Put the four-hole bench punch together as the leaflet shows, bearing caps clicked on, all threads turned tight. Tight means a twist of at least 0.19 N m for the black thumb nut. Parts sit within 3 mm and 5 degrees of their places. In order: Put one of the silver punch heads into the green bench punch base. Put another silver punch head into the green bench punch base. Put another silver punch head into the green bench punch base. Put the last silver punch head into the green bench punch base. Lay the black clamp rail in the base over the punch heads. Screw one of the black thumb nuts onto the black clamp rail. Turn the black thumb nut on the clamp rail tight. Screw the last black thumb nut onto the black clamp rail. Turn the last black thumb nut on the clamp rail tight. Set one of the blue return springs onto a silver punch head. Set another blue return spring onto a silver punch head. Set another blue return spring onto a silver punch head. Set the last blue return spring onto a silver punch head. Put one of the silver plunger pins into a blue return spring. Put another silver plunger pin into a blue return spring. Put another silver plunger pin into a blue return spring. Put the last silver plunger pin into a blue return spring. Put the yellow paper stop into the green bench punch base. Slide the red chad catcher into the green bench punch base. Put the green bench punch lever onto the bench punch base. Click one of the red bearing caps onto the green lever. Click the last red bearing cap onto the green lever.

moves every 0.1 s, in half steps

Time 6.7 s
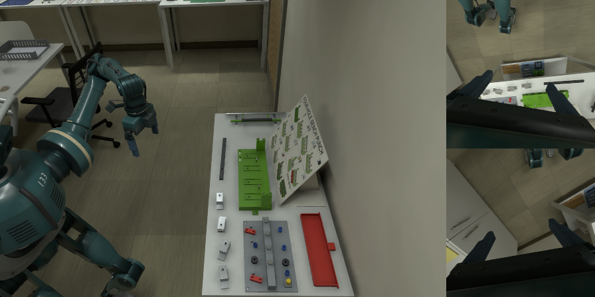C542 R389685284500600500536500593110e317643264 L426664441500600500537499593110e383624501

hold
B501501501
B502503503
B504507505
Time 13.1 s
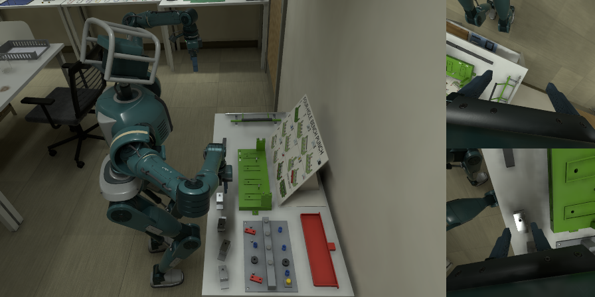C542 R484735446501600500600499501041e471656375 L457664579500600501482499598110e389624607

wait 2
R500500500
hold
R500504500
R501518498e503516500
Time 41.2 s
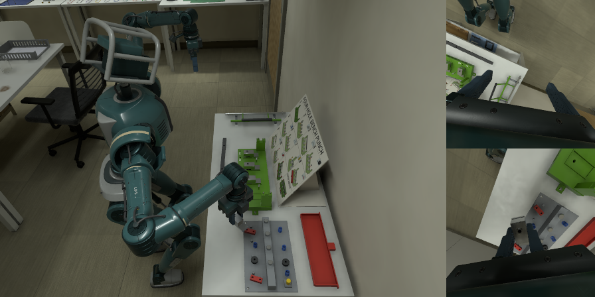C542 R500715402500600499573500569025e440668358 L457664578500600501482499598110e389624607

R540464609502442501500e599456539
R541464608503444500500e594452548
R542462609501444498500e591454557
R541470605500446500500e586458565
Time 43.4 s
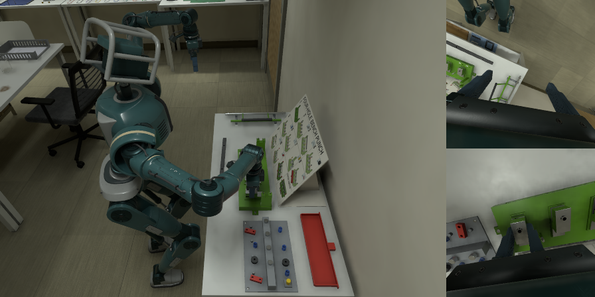C542 R516738446501600500503500600025e479665382 L457664579500600501482499598110e389624607

R498506499
R500506500
R500508500
hold
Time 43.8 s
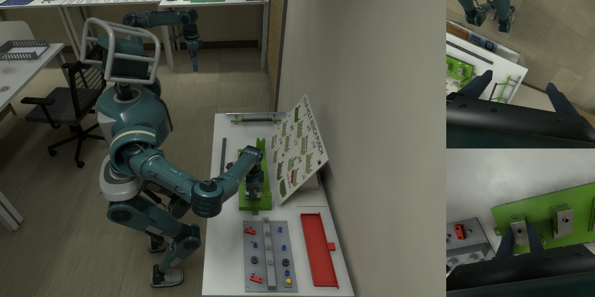C542 R516740446501600500502500600025e479666382 L457664579500600501482499598110e389624607

R500504500
hold
hold
R500502500498500499510
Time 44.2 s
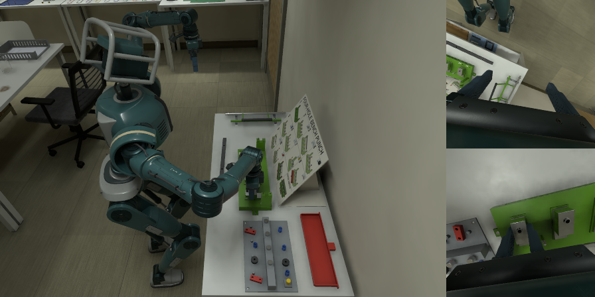C542 R516740446501600500502500600025e479666382 L457664578500600501482499598110e389624607

R500502500498500499508
hold
hold
R500482500
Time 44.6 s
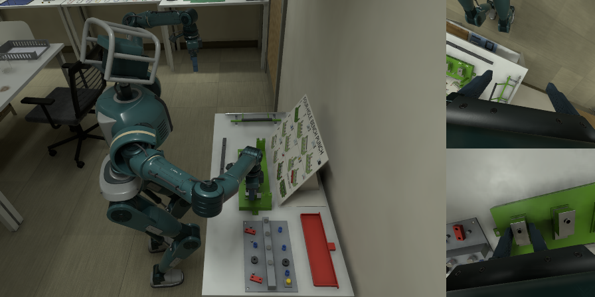C542 R516741446501600500502500600033e479666382 L457664578500600501482499598110e389624607

R500450500
R492444515500512500500
R480468541502530501500
R472492568500548500500
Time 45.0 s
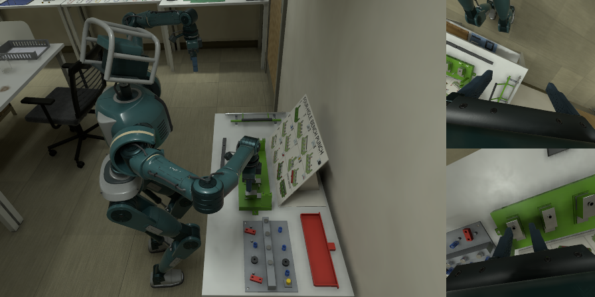C542 R513732451501600500518500598033e479663383 L457664578500600501482499598110e389624607

R464506586500560500500e540494557
R459512595500568500500e544496568
R457514598501572498500e543498578
R457516598501570498500e539502577
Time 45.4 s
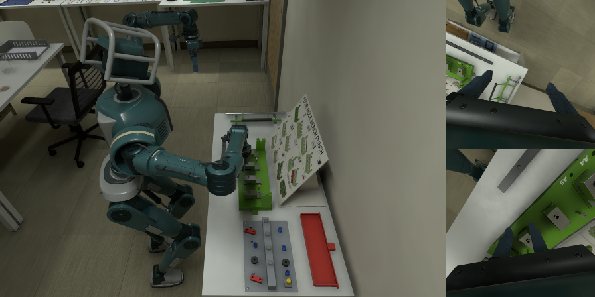C542 R504734472502600499563500577033e489662398 L457664578500600501482499598110e389624607

R458516596503570500500e535506587
R459518598503572500500
R458520596502572501500
R458518596500570500500
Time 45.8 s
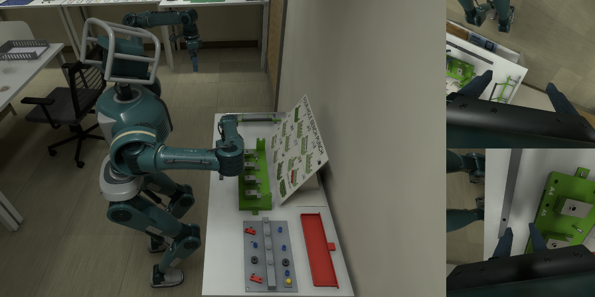C542 R495738493501600499594499534033e496664418 L457664578500600501482499598110e389624607

R459518595501568498500
R465514582501558498500
R475510555503540500500
R485506532503524500500
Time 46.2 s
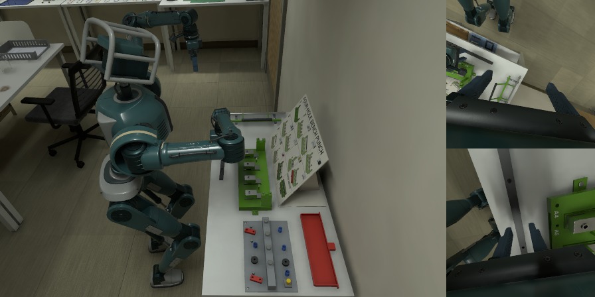C542 R488741509501600500600499498033e497668435 L457664579500600501482499598110e389624607

R494504516500514500500
R499502507500506500500
hold
hold
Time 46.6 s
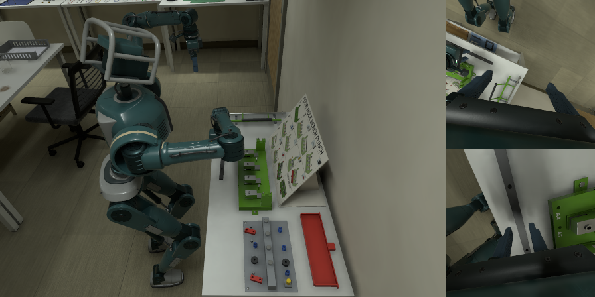C542 R488742510501600500600499493033e497668438 L457664578500600501482499598110e389624607

R498516499502500501500
R497532500
R500534500502498501500
R500524500
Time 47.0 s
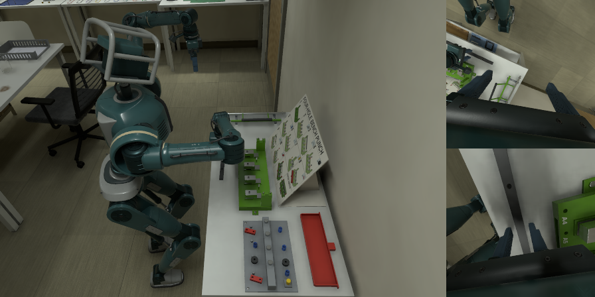C542 R487747510500600501600500494033e497672438 L457664579500600501482499598110e389624607

R500516500
R500510500
hold
hold
R500500500500500500476
